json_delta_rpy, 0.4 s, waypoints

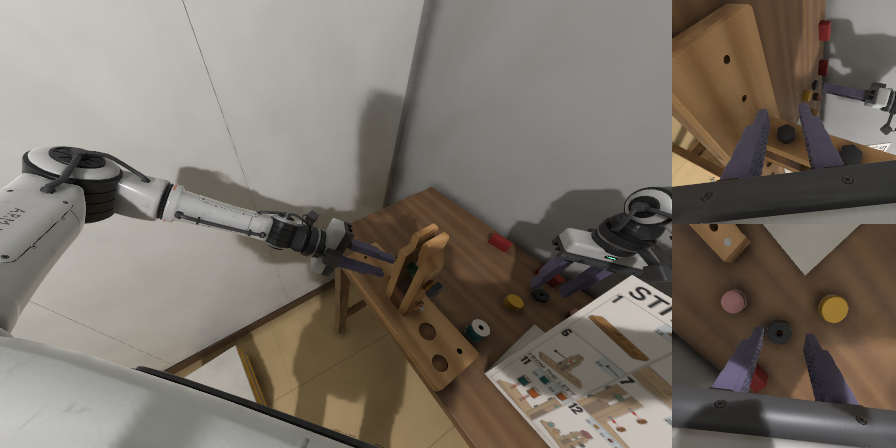R 535 -407 60, -1 0 -100, 8 100 0, 50. L 475 -11 84, 20 -88 -44, 36 -35 87, 37. Base. Head 15 47. Camera 147 20 562, 66 18 -73, 26 -97 0

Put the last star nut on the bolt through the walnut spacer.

{"right": {"position": {"x": 1.3, "y": -5.4, "z": -16.3}, "rotation": {"roll": -0.5, "pitch": -0.1, "yaw": 2.5}}, "left": {"position": {"x": 0.0, "y": 0.1, "z": 0.0}}, "head": {"pan": -0.1, "tilt": 0.0}}
